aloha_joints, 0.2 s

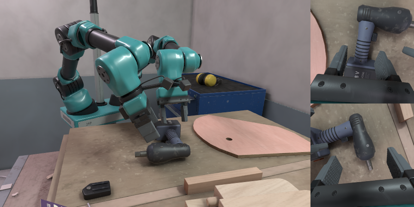R joints -2 51 53 3 59 126, 836 -244 108, 30 38 -88, 79 -61 0, 94. L joints -21 65 42 160 -58 -4, 808 -126 95, 35 -15 -93, -49 -87 -5, 58. Camera 1251 -574 345, -73 61 -30, 64 77 1
[-0.368, 1.141, 0.737, 2.793, -1.017, -0.072, 0.62, -0.043, 0.894, 0.924, 0.055, 1.022, 2.198, 1.00]

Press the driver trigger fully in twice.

[-0.363, 1.156, 0.737, 2.793, -1.002, -0.076, 0.62, -0.036, 0.910, 0.919, 0.058, 1.011, 2.189, 1.00]
